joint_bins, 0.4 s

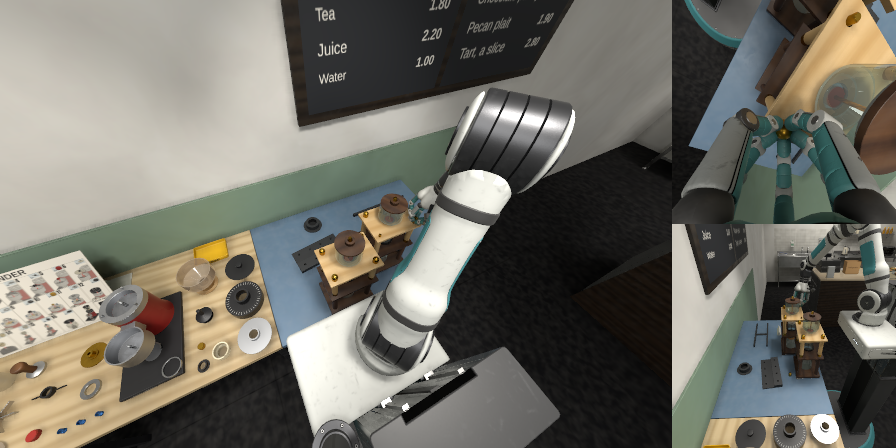R joints 56 18 115 18 52 -49, 364 -341 331, 17 19 -97, 94 -34 9, 14, tips 0 -16 145, 15 -5 145, 9 12 145, -9 12 145, -14 -5 145. Torso joints 852. Base. Head -25 52. Camera 9 153 972, 56 -26 -79, -42 -91 0

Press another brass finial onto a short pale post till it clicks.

128 132 129 129 124 126 1 128 128 128 128 128 128 128 128 128 128 128 128 128 128 128 128 128 128 128 128 128
